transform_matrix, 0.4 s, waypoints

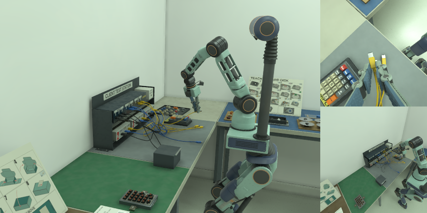R 355 -235 931, -19 -32 -93, -87 49 1, 13. Base. Camera -86 1823 1536, 31 -91 -27, -94 -33 2
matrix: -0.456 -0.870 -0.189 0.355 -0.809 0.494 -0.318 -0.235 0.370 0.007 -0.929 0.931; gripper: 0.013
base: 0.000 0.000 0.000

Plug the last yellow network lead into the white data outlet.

matrix: -0.001 -1.000 -0.004 0.416 -0.927 0.003 -0.376 -0.250 0.376 0.004 -0.926 0.966; gripper: 0.000
